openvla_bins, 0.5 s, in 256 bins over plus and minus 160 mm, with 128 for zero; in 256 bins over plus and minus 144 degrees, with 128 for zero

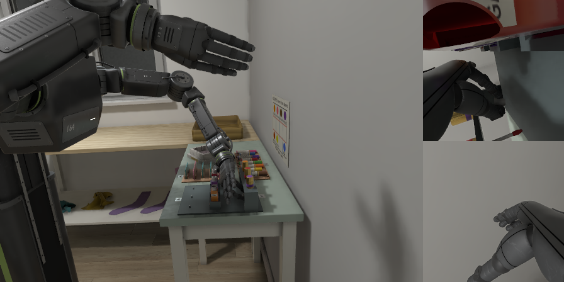R 25 -158 427, 75 -2 66, 60 45 -67, 81, tips 13 -10 103, 18 89 104, 3 90 105, -11 90 102, -24 88 86. L 98 162 793, 73 65 -23, 50 -26 83, 46, tips 11 -30 105, 18 -49 106, 3 -129 86, -15 -125 78, -33 -106 68. Base. Camera 398, -6 -96 -27

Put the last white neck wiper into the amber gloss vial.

128 128 128 128 128 128 255 128 128 128 128 128 128 128 128 128 128 128 128 128 128 128 96 101 128 130 122 132 157 127 130 129 128 128 128 128 128 128 128 128 128 128 128 128 128 128 128
